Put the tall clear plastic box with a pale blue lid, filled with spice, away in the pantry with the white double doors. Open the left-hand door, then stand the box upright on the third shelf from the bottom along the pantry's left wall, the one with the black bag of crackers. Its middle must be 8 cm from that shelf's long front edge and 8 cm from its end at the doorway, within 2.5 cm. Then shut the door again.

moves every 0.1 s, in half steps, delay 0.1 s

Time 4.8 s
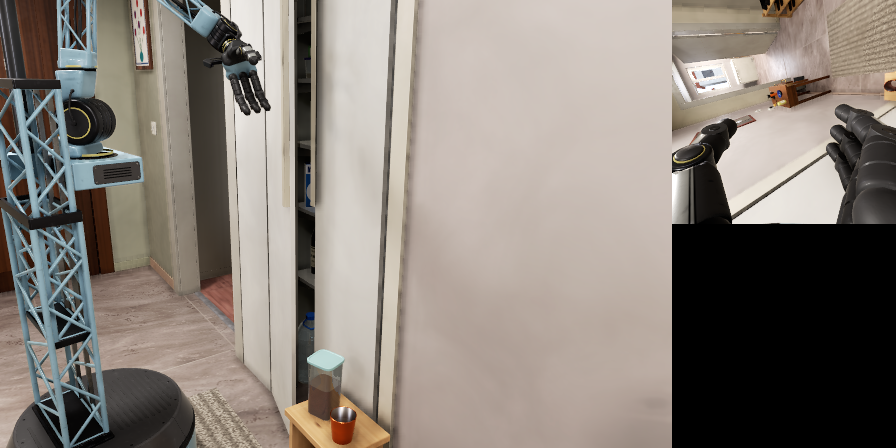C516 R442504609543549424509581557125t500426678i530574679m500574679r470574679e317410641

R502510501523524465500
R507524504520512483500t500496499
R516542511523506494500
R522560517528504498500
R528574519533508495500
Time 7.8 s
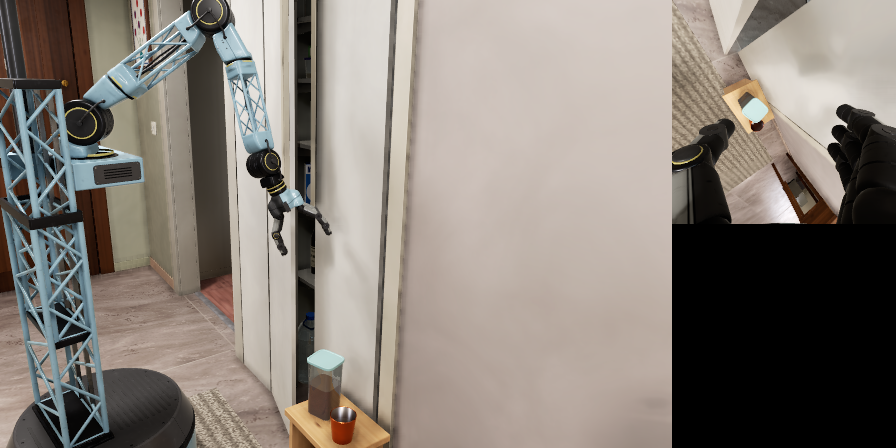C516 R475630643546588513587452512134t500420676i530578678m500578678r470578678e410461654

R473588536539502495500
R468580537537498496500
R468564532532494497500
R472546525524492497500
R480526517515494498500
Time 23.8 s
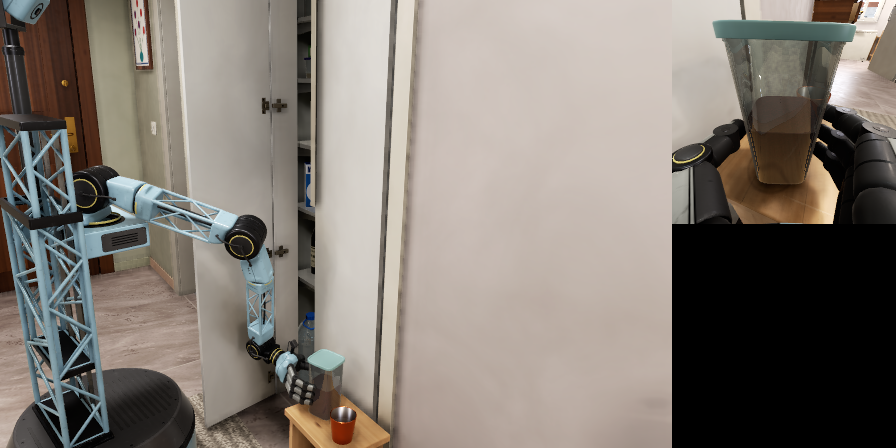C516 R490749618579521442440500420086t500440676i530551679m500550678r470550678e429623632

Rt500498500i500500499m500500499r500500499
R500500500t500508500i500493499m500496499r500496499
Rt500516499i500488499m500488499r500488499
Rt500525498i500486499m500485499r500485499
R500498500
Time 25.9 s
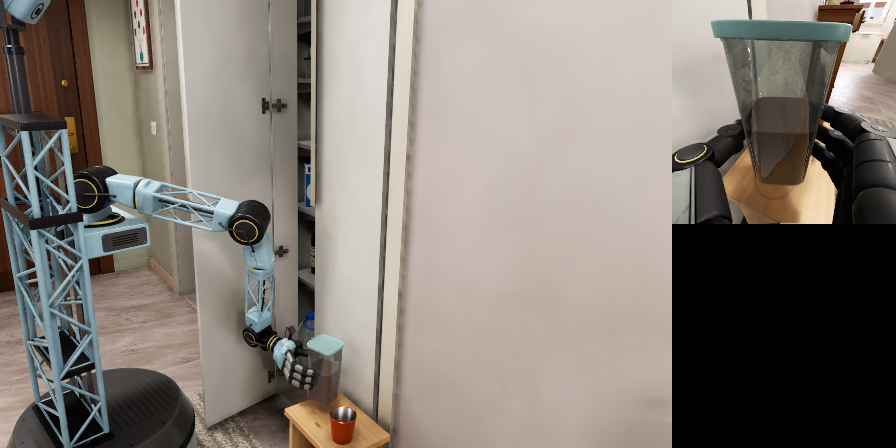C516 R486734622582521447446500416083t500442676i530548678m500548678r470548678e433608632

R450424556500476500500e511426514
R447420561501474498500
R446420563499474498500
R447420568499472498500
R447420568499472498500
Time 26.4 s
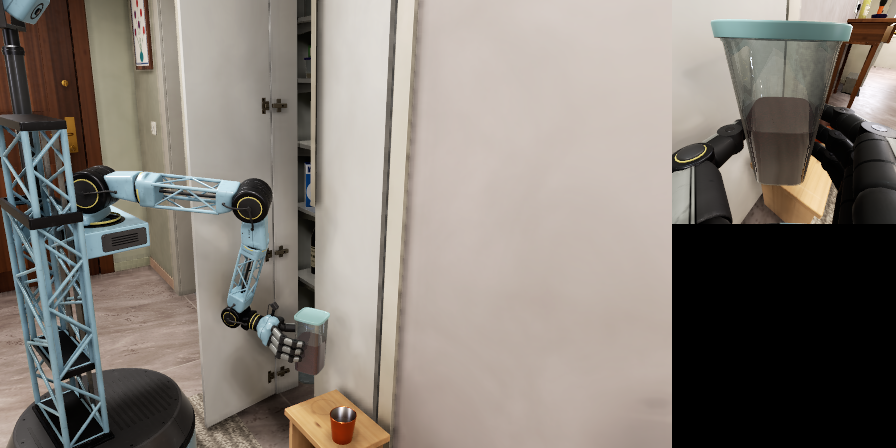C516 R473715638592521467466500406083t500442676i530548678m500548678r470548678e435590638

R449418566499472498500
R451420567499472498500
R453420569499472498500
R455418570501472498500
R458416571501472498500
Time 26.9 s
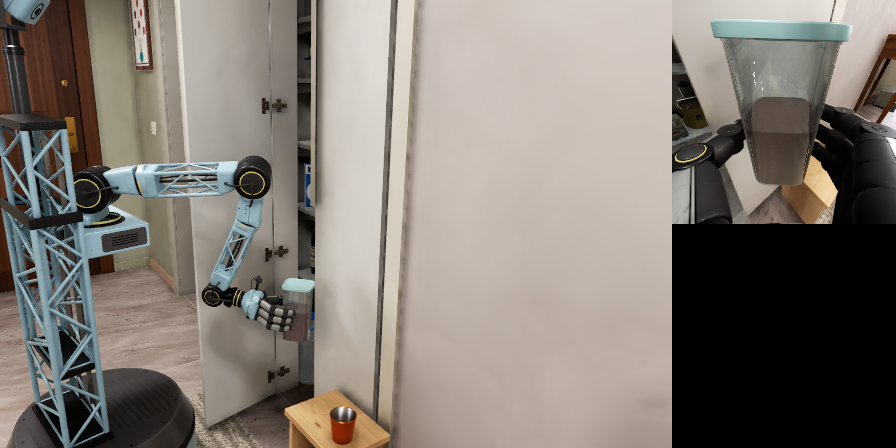C516 R461694656597522491490499400083t500442676i530548678m500548678r470548678e434573648

R465414571501472498500
R469414572499472498500
R473410569499472496500
R478410569501472496500
R485408566501472498500
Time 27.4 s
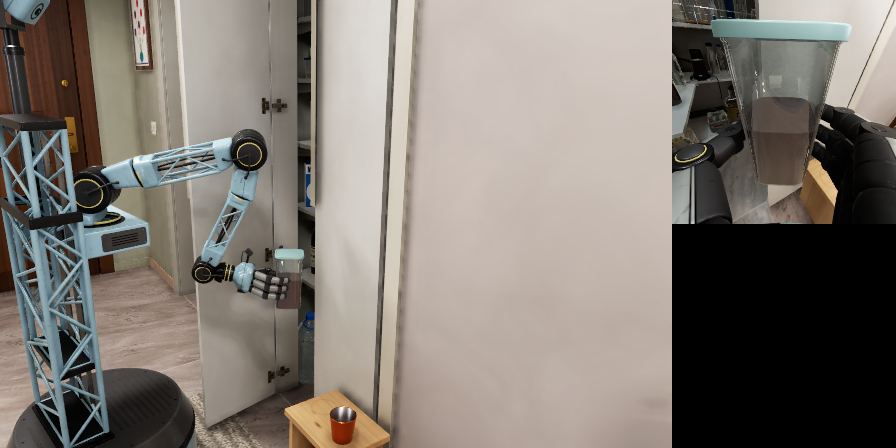C516 R453673674597521514515499401083t500442676i530548678m500548678r470548678e428552657

R489406568501472498500
R495402565501474498500
R502402563501474498500
R510400559501476498500
R515400556501478498500
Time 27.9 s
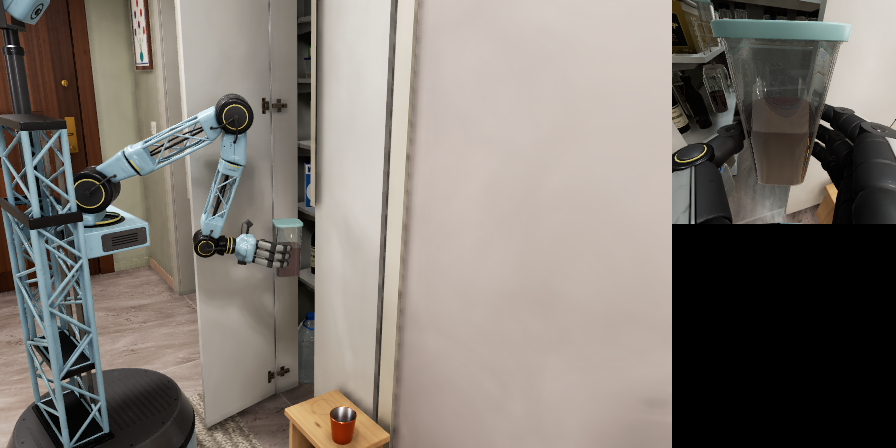C516 R452649691591521536537499407083t500442676i530548678m500548678r470548678e415522660

R519398556501478498500e414378494
R522396552501478498500e407384490
R525396551501480498500
R527396550500482500500
R530396546502482501500
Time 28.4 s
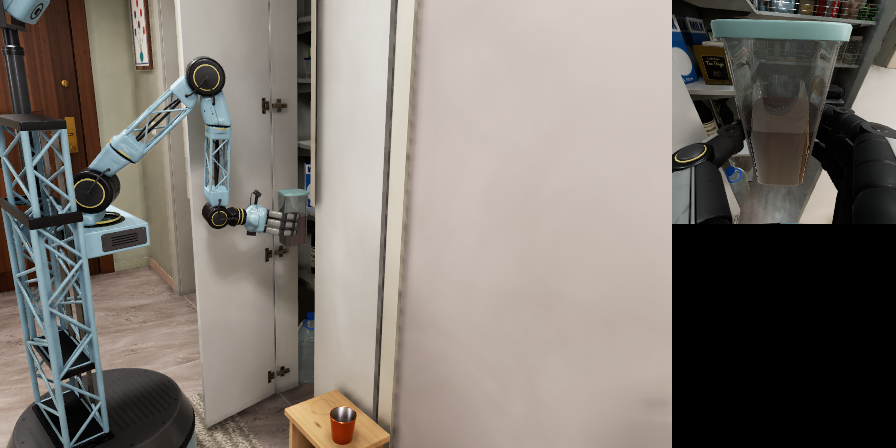C516 R458623705583521551553499415083t500442676i530548678m500548678r470548678e392495657

R531396544502482499500
R531396542501482498500
R531394542500484500500
R531392542501484498500
R529392542502484499500
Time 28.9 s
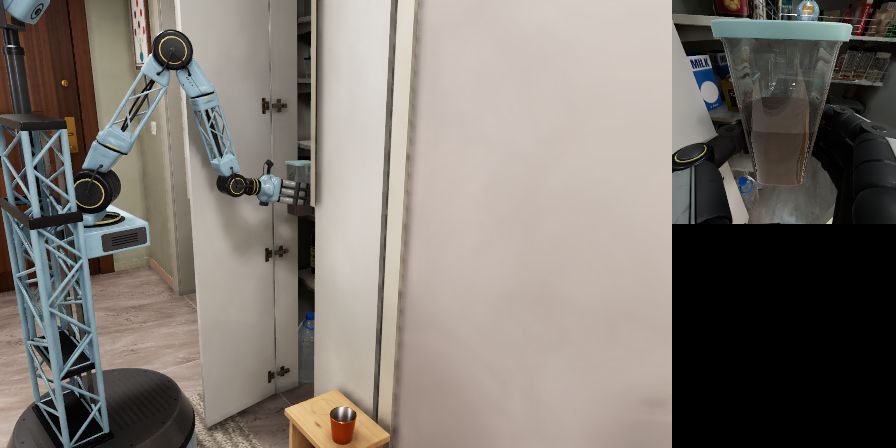C516 R466597717574521563565499424083t500442676i530548678m500548678r470548678e371479650

R528394539502486499500
R527392537500486500500
R524390538501486498500
R522390538501486498500
R520392539502486499500
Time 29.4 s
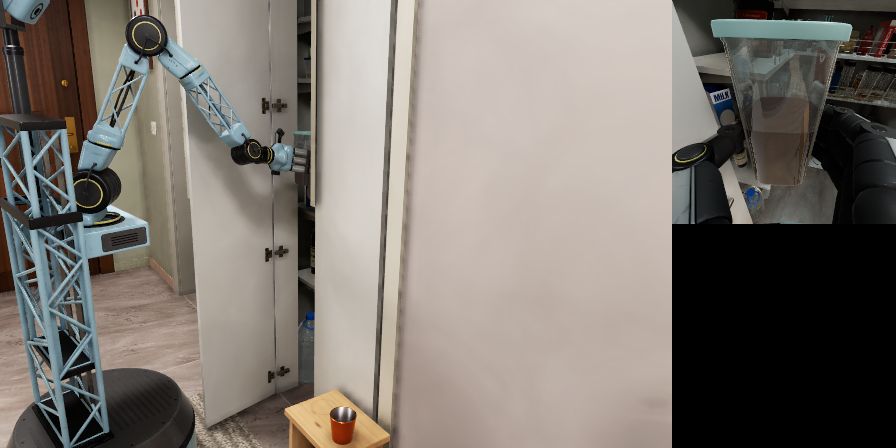C516 R472571728566522572574499433083t500442676i530548678m500548678r470548678e356471646

R517390536502488499500
R511396532502488499500
R506406531501490498500
R502428521501492498500
R499448516502494499500
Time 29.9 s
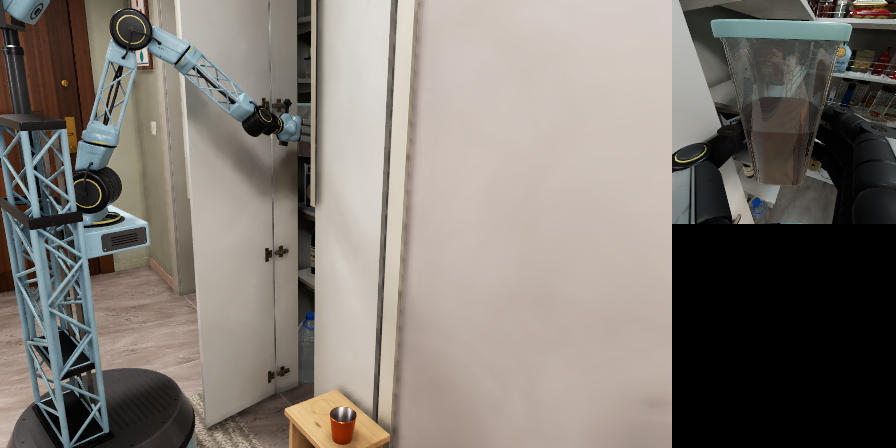C516 R475547737559522578580499440083t500442676i530548678m500548678r470548678e347468644

R498472506
hold
hold
R498500499500500500500
hold
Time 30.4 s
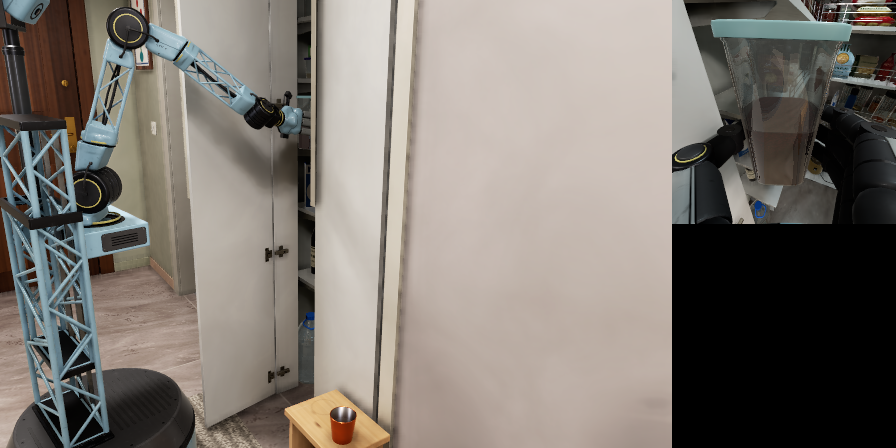C516 R475543738558521579581499441083t500442676i530548678m500548678r470548678e346467644

hold
R499498498502500499500
hold
hold
R504498514502498501500
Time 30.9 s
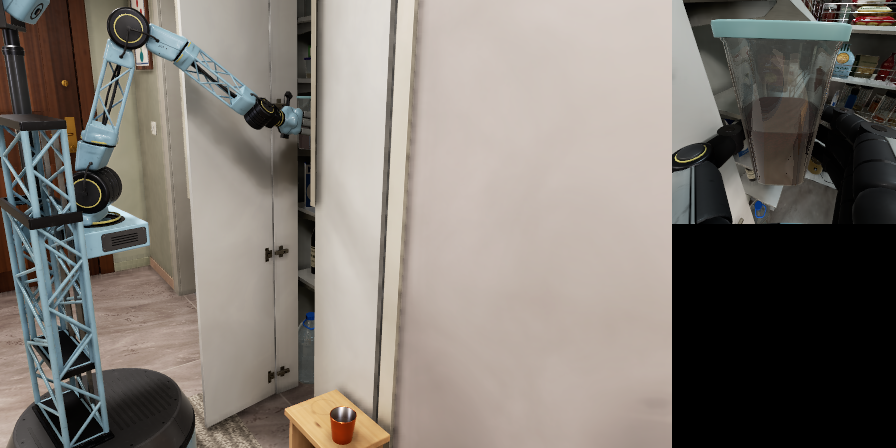C516 R476543738558521579581499441083t500442676i530548678m500548678r470548678e346467644

R514496531
R524498555502496501500
R532498568502494499500
R536498575502492499500
R536496577502492499500
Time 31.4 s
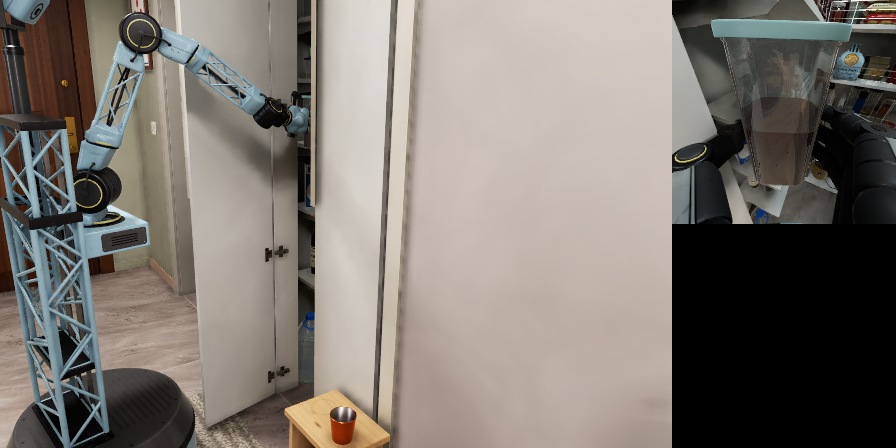C516 R482543752554521582583500445083t500442676i530548678m500548678r470548678e357471648

R533498574501494498500
R530498569501494498500
R525498564
R524498561502496501500
R522498561502494501500
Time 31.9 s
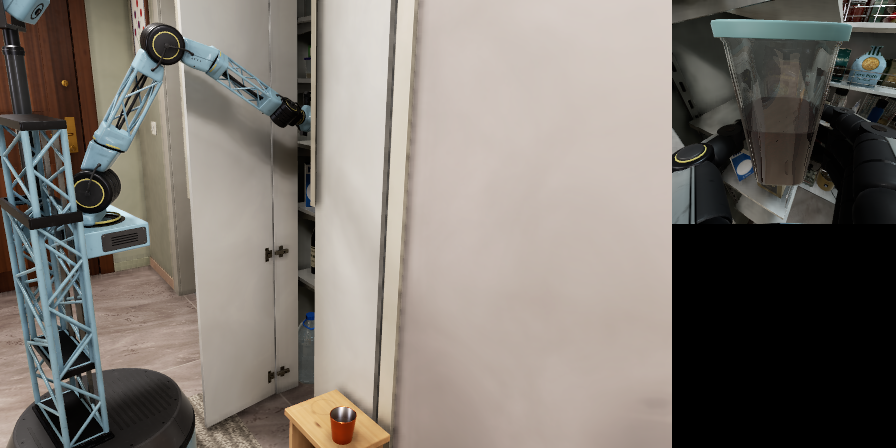C516 R490544770550521584586500449083t500442676i530548678m500548678r470548678e369478654

R522498559502494499500
R518500551502496499500
R514500546
R511500541501498498500
R507500540
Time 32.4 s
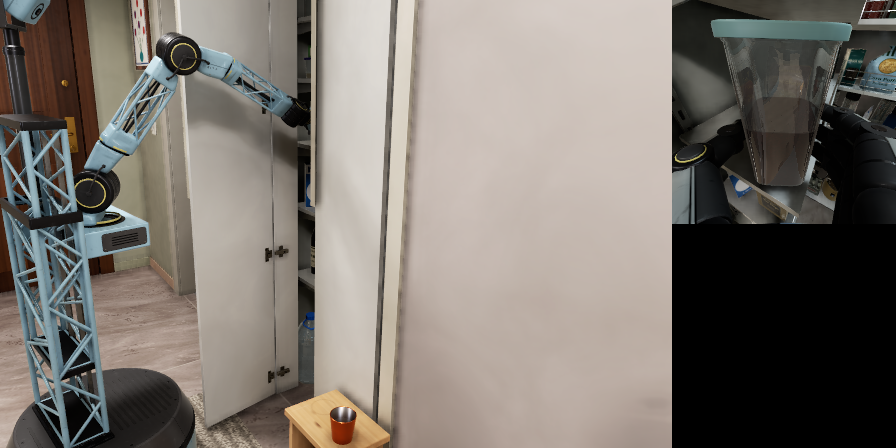C516 R495544784547521586588500452083t500442676i530548678m500548678r470548678e378485659

R506508529502498501500i500486497m500485499r500485499
R503512518
R501516504
R498518499501500498500t500520498i500490498m500489499r500489499
Rt500507500i500497500m500496500r500496500
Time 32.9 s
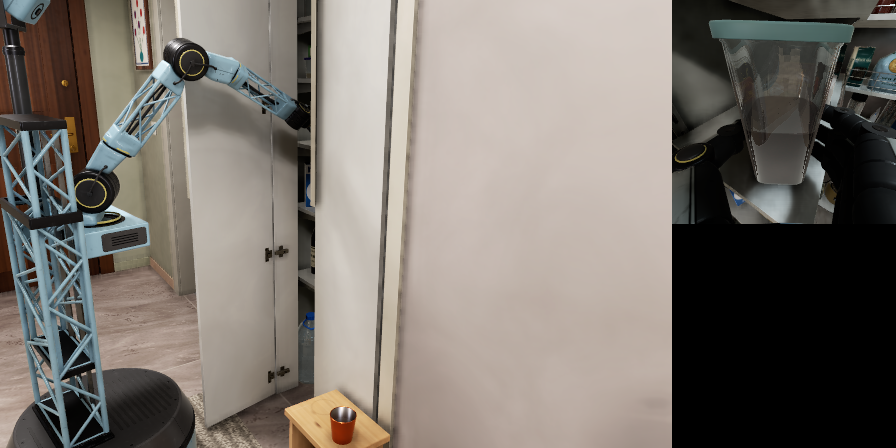C516 R496547788546520587588501453083t500442676i530548678m500548678r470548678e382488662

Rt500499500i500500501m500501500r500500499
Rr500501500
Rt500499500i500499500
Rt500499500i500500499m500501500r500501500
Rt500497500i500502500m500502500r500503500
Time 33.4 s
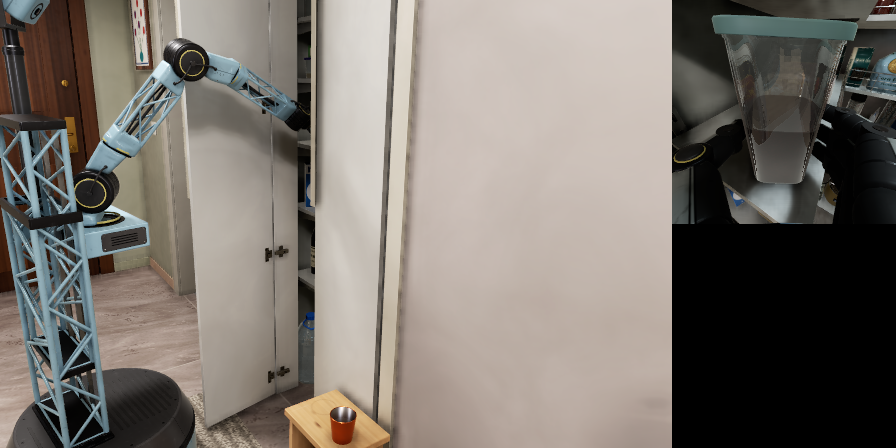C516 R496548788546520586588500453087t500440676i530551678m500550678r470550678e382488662

Rt500493500i500509500m500509500r500508500
Rt500489500i500515500m500513500r500513500
Rt500488500i500515500m500515500r500514500
Ri500511500m500511500r500512500
R498502499
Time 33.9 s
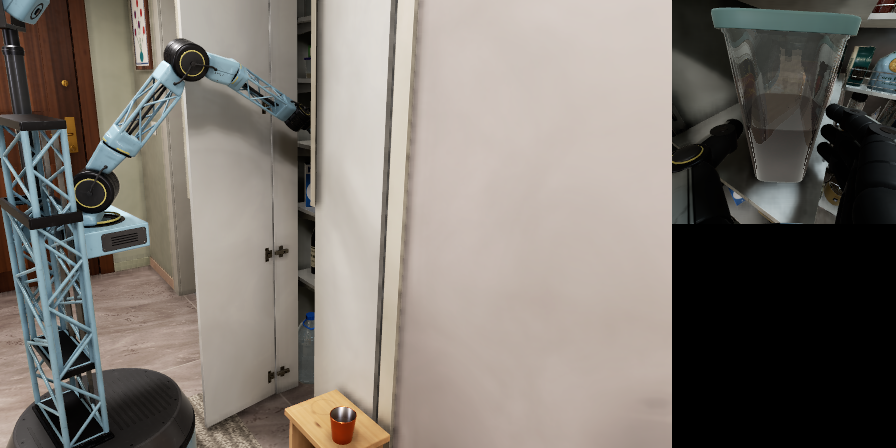C516 R496548788546520586588500453114t500429676i530566678m500566679r470565678e382488662

Rt500499500
Rt500501500
R497498495t500502500
R491494487500496500500
R486490475500492500500
R484488462500490500500
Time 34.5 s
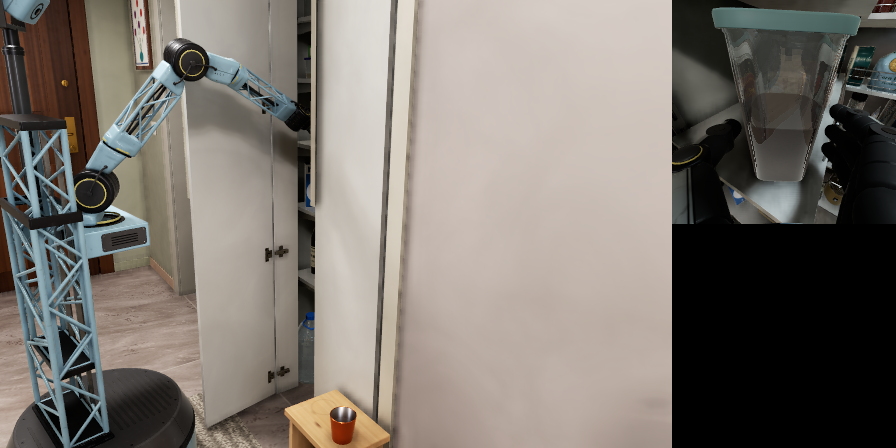C516 R495548787545520587589500454115t500429676i530568678m500568679r470568678e382487660

R486490454500492500500
R489496447
R495500440500502500500
R499500433500506500500
R503500432500510500500
